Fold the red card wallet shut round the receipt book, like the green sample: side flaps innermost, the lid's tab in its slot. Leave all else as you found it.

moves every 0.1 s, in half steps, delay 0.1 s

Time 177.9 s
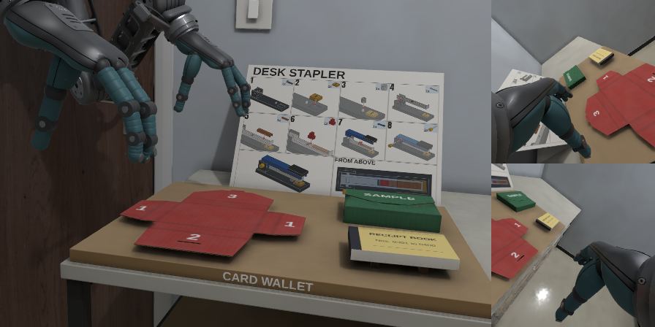C512 R460521373500600500598500479096t515488623i521606624m504606625r487607622e354460338 L483519474500600499402500521096t515512623i521394624m504394625r487393622e410513543

hold
Lt507496501i500497499m500499500
Lt537474501i501491496m500491499r500496499
Lt558443487i503475486m500478495r499487495
Lt551418467i505470479m500461483r497472485
Lt511411453i505470475m500464479r496469480
Lt486437463i503484485r496478484
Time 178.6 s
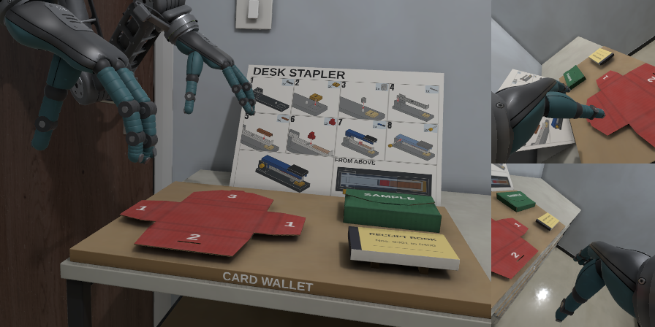C512 R460521373500600500598500479096t515488623i521606624m504606625r487607622e354460338 L483519474500600499402500521066t580446604i525369610m504362616r486373613e410513543

Li501495495m501491491r498491492
Lt487490496i501498498m501499499
Lt495503506i501507507m500530520r500512509
Lt491511513i502518514m500585516r503561520
Lt484517516i502525518m501607475r506599492
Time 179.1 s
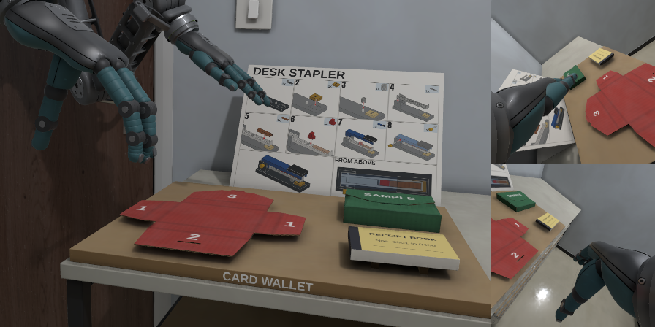C512 R460521373500600500598500479096t515488623i521606624m504606625r487607622e354460338 L483519474500600499402500521027t559400578i527361602m505354609r483360603e410513543

Lt476518512i502517511m501578444r507587450
Lt481512505i501511506r503544439
Lt489507502i500507503r501507462
Lt498502500m500500493
Lt500502501i500503501m500499494
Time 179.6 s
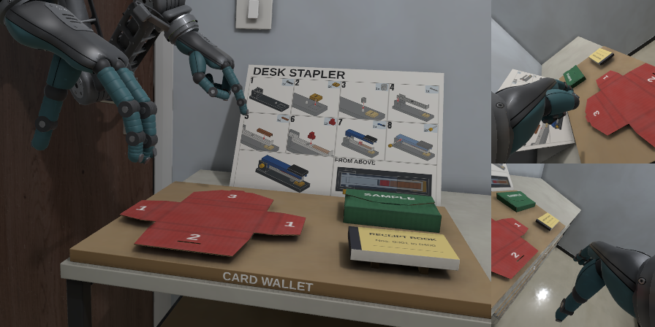C512 R460521373500600500598500479096t515488623i521606624m504606625r487607622e354460338 L483519474500600499402500521000t533420594i529387620m505461569r490463561e409513543

R500494500 L500494500t500501500
R500480500e500480500 L500480500t500501500i500501500e500482500
R500462500e500464500 L500462500e500464500
R500452500e500452500 L500452500e500452500
R500456500e500454500 L500456500e500454500
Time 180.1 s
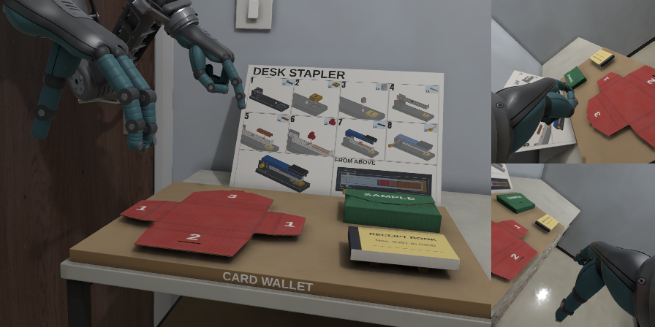C512 R460515373500600500598500479096t515488623i521606624m504606625r487607622e354454338 L483513474500600499402500521000t533422594i529390621m505460564r490462559e410508543

R500464500e499460502 L500464500e497456501
R500480500 L500480500e497474501
hold
hold
hold
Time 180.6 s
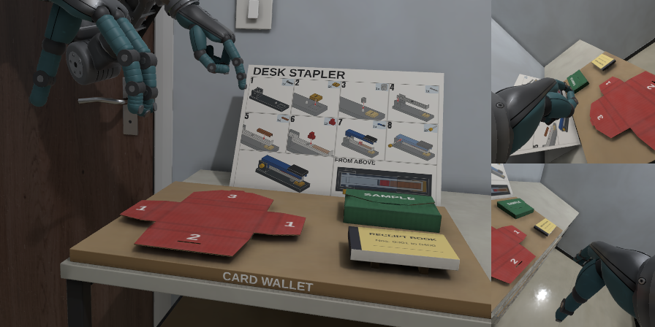C512 R459509373500600500598500479096t515488623i521606624m504606625r487607622e354449338 L483508474500600499402500521000t533422594i529390621m505460564r490462559e409502543

hold
hold
B506500503
B517500508
R504498499 B532500515
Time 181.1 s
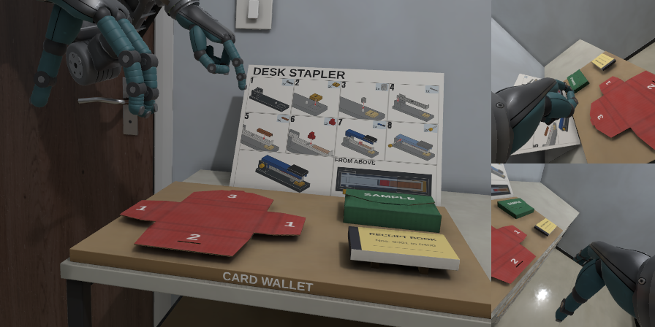C512 R461509373500600500598500479096t515488623i521606624m504606625r487607622e355449338 L484508474500600499402500521000t533422594i529390621m505460564r490462559e410502543

B546500521
B557499526
L504498499 B563497529
B564496530
B562495529
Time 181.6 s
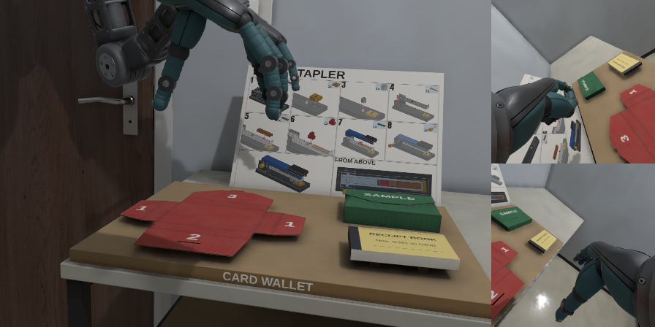C512 R495509375500600500599500487096t515488623i521606624m504606625r487607622e388449332 L510507478500600499401500513000t533422594i529390621m505460564r490462559e428502541

B555495526
B546495522
B533495516
B518497509
hold
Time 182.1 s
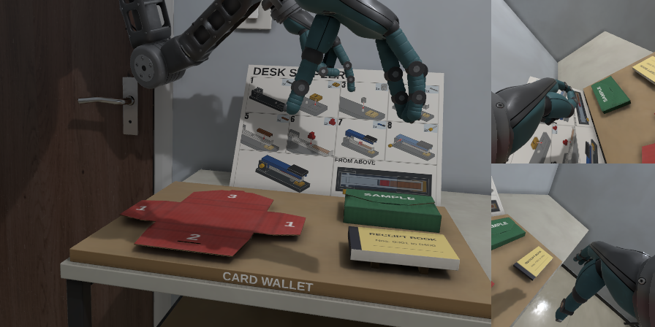C512 R527509378500600500600500495096t515488623i521606624m504606625r487607622e426449327 L533507482500600499400500505000t533422594i529390621m505460564r490462559e447502538

hold
hold
hold
hold
hold
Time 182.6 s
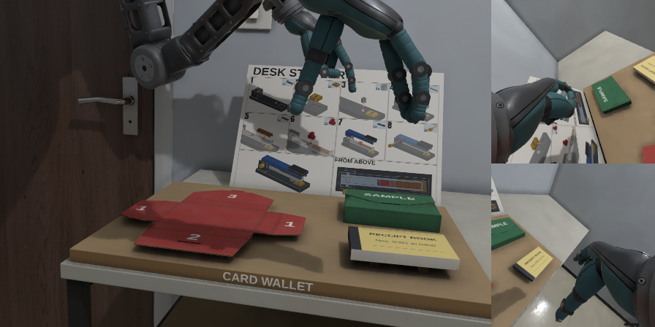C512 R526509378500600500600500495096t515488623i521606624m504606625r487607622e428449327 L533507482500600499400500505000t533422594i529390621m505460564r490462559e448502538

hold
R505504504500494500500 L493508489e504498514
R509512510500484500500 L484520478501502498500e505496523
R516518516500474500500 L470538458499504496500e488500517
R516524520500468500500 L454554442498506493500
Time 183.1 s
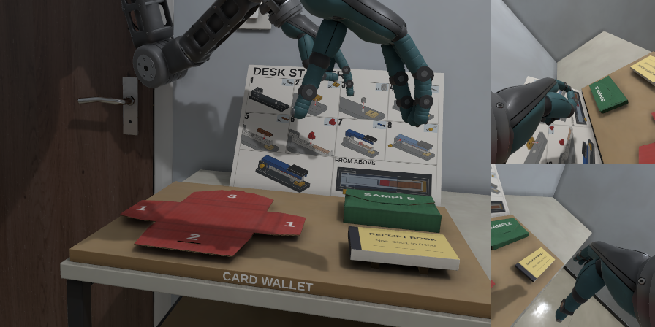C512 R528511380500600500600500502096t515488623i521606624m504606625r487607622e428450327 L531510479501600500400501506000t533422594i529390621m505460564r490462559e449502540

R520526522500464500500 L436562432498506493500
R520528523500462500500 L426562433498506493500
R521528524501462498500 L417556440498506493500
R520528522500462500500 L408552446498506493500
R520528522500464500500 L400548454498506493500
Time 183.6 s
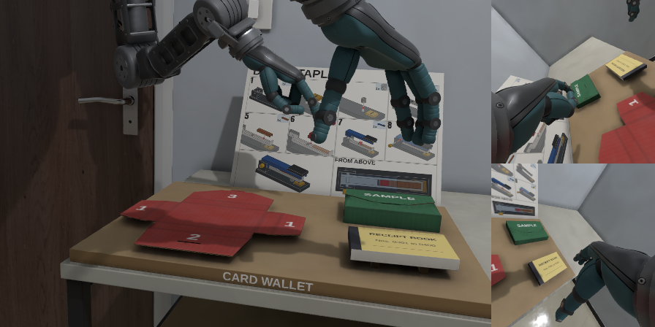C512 R533518385500600500594500534096t515488623i521606624m504606625r487607622e433456330 L514525463507600499401507510000t533422594i529390621m505460564r490462559e437503539

R522526522500464500500 L396544459498506493500
R520528522500462500500 L393540466498506493500
R520528522500462500500 L389534471498506493500
R520528522500462500500 L387530477499506496500
R520526523500462500500 L386528481499504496500
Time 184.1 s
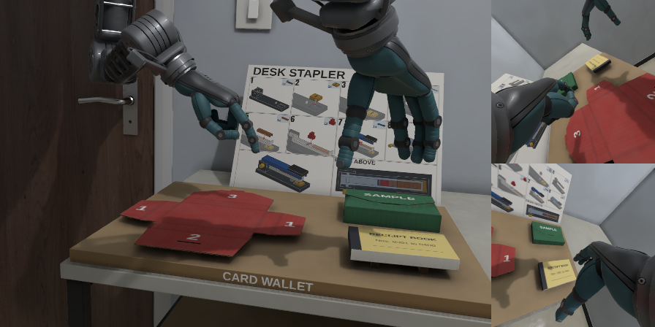C512 R538525391499600500578501563096t515488623i521606624m504606625r487607622e440463334 L487535454513599497402514515000t533422594i529390621m505460564r490462559e420502542

R521526524501464498500 L385526484499504496500
R522526522501464498500 L382522488499506496500
R520528522500462500500 L382518492499506496500
R522528522500462500500 L384516495497504495500e458480519
R522528522500462500500 L387516496497504495500e463482517
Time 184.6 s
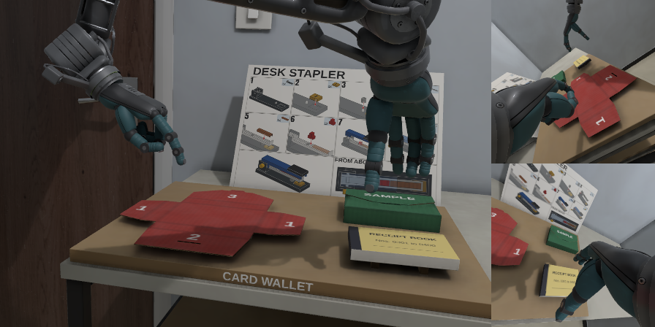C512 R543532397500600500553500585096t515488623i521606624m504606625r487607622e450469342 L458541450518598496404518519000t533422594i529390621m505460564r490462559e405498546

R521528524500464500500 L397514499e466482512
R520526522500464500500 L422508499501502498500
R520526522500464500500 L449504500
R518520516499470497500 L477504501
R512514515499478497500
